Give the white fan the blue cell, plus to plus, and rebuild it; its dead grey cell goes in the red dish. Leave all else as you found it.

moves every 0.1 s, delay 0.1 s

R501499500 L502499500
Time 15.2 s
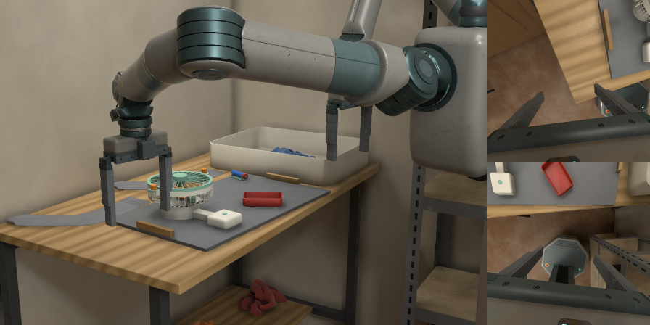C514 R570598650500600500571500570128e605461685 L448611569500600500571500570128e490516500

R501497500 L502496500
R501491500e499494501 L502490500e499491502
R502483500e499485501 L501482500e499483502
R502474500e500477502 L501473500e499475502
R502468500e503474504 L502467499e500472501
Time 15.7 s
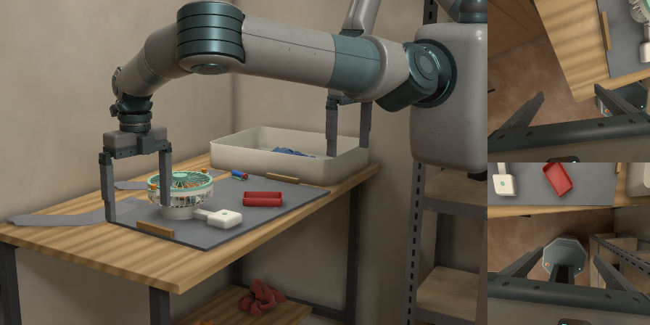C514 R570594650500600500571500570128e605459686 L448608569500600501571499570128e490514500

R501469500e502474504 L502468499e500472501
R501472500e500475502 L502471500e499473502
R502475500e498477501 L502474500e499473503
R501476500e497477501 L501475500e499474503
R502474500e498476501 L501473500e499474502
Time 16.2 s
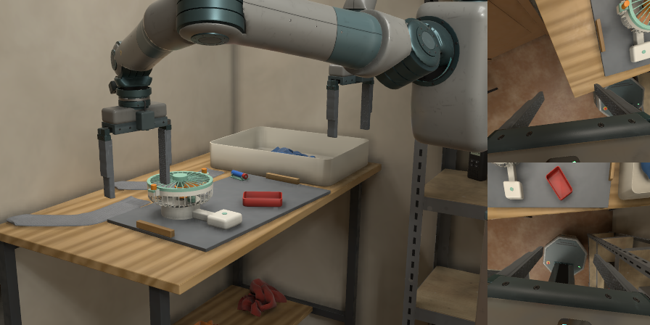C514 R570581650500600500571500570128e606446686 L448594569500600501571499570128e491501500

R502473500e498475501 L501472500e499473502
R502474500e497475500 L502473499e499472502
R502479500e493477498 L502478499e498473503
R501487500e493485498 L502486500e498481503
Re495494499
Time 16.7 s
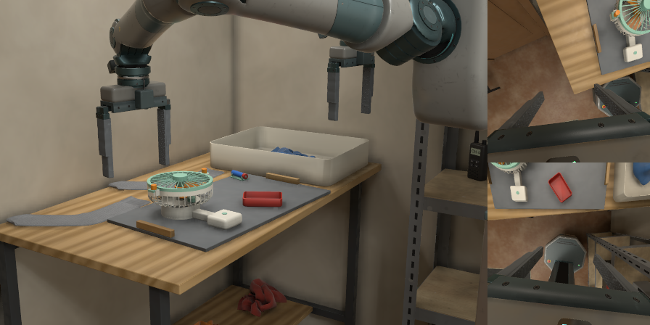C514 R570572650500600500571500570128e606436686 L448585569500600501571499570128e491492500

hold
hold
hold
hold
hold
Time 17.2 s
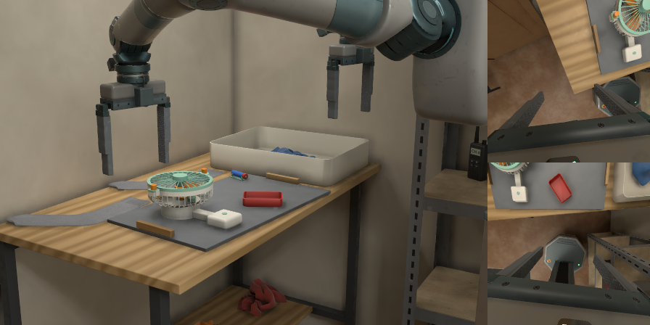C514 R570571650500600500571500570128e605435685 L448584569500600500571499570128e490489501

B501502502
B507511510
B515524523
B522536534
B525544541
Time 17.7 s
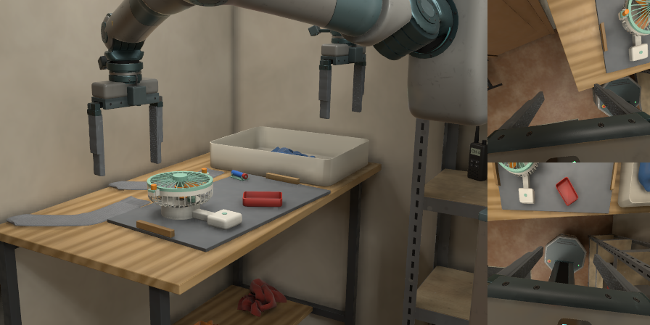C514 R557571644500600500567501574128e588435681 L440583556500600500567500575128e485489490

B527547543
B525544540
B520535533
R508498503 B512522522
B505508509
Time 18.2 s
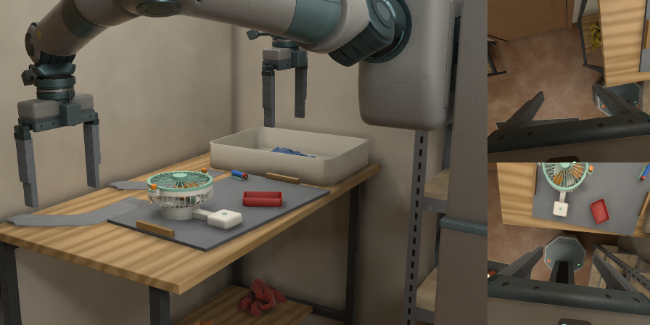C514 R525571625501600501557499582128e554434667 L421586522501600501556499583128e477490463

hold
hold
hold
hold
hold
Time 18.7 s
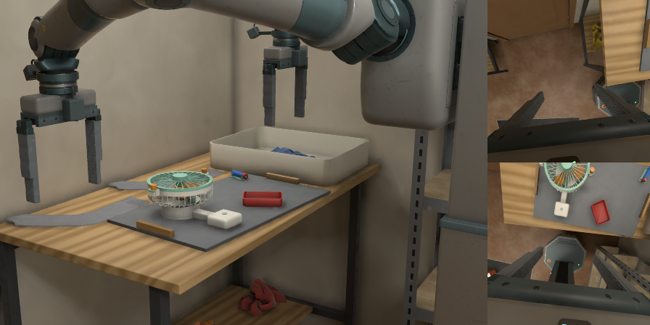C514 R527571627500600500557500582128e554434668 L423584524500600500556500583128e477489464

hold
hold
hold
hold
hold
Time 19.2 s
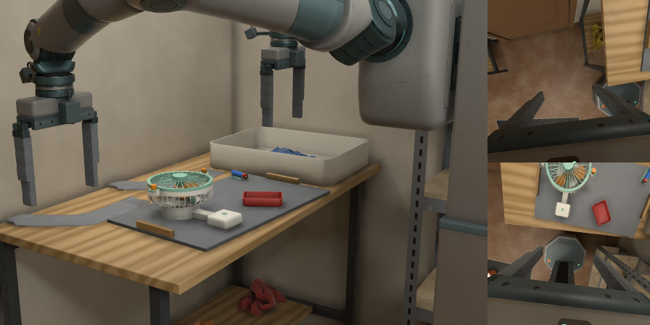C514 R527571626500600500557500582128e554434667 L422584523500600500556500583128e477489464

hold
hold
hold
L502498499
L502497498500499500500
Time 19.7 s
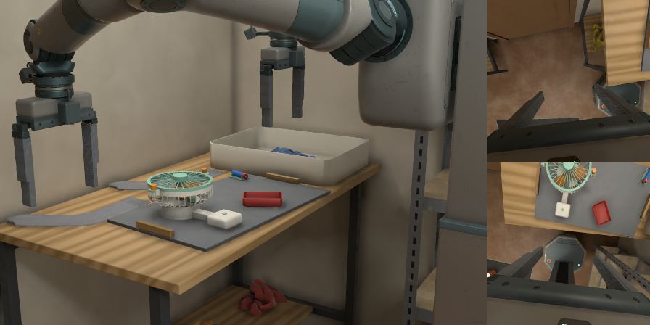C514 R526571626500600500556500583128e554435667 L422585523500600501556499583128e477489464

L502497495
L502497494500498500500
L502498492501498500500
L502498491501497500500
L503498490501497500500
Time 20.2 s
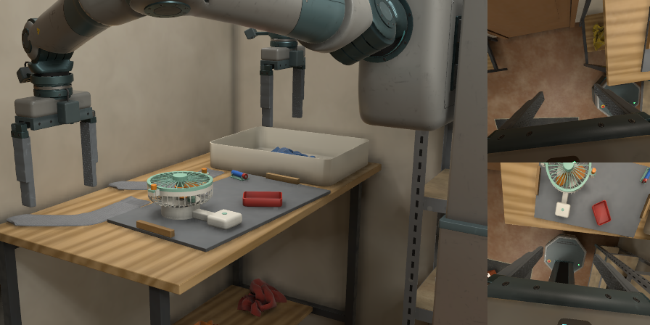C514 R526571626500600500556500583128e554434667 L422584520500600501554498584128e479492461

L503498489501497500500e506506493
L504499489501497500500e507510491
L504499489501497500500
L504500489501496499500
L505501489501496499500
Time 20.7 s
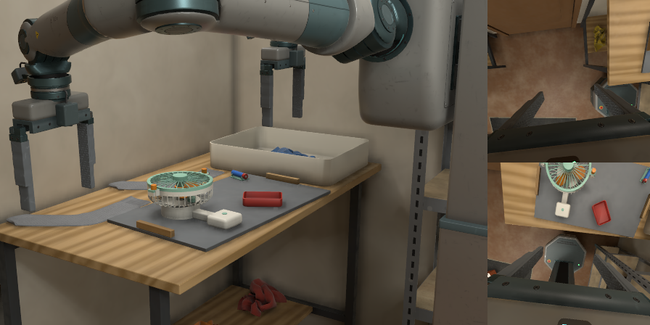C514 R526571626500600500557500582128e554434667 L422584516501600503550497586128e482497457

L505502491502496499500e507517492
L506503494502497499500e506519493
L507504495502497498500e504521495
L507505498503497498500e504525496
Re498501501 L507506500503498498500e504527496
